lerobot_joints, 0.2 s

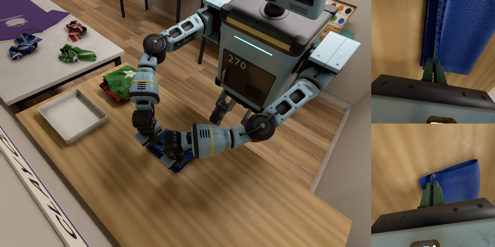R joints 94 16 -109 60 -81 72 -48, 532 -143 34, -18 1 -98, -98 0 18, 4. L joints 79 -3 -77 42 70 -87 -46, 526 11 34, -18 -1 -98, -98 1 18, 4. Torso joints 483. Base. Camera 857 271 844, -51 -37 -78, -68 73 10
{"right_j1.pos": 93.8, "right_j2.pos": 16.4, "right_j3.pos": -109.4, "right_j4.pos": 59.6, "right_j5.pos": -80.7, "right_j6.pos": 71.9, "right_j7.pos": -48.1, "right_grip.pos": 4, "left_j1.pos": 79.5, "left_j2.pos": -3.1, "left_j3.pos": -76.9, "left_j4.pos": 42.1, "left_j5.pos": 69.6, "left_j6.pos": -87.1, "left_j7.pos": -46.5, "left_grip.pos": 4, "t1.pos": 483.4, "forward.pos": 0.0, "left.pos": 0.0, "turn_left.pos": 0.0}

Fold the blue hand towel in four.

{"right_j1.pos": 93.8, "right_j2.pos": 16.2, "right_j3.pos": -109.5, "right_j4.pos": 59.1, "right_j5.pos": -80.8, "right_j6.pos": 71.9, "right_j7.pos": -48.2, "right_grip.pos": 0, "left_j1.pos": 79.5, "left_j2.pos": -3.2, "left_j3.pos": -76.8, "left_j4.pos": 41.8, "left_j5.pos": 69.6, "left_j6.pos": -86.9, "left_j7.pos": -46.8, "left_grip.pos": 0, "t1.pos": 483.3, "forward.pos": 0.0, "left.pos": -0.1, "turn_left.pos": 0.0}
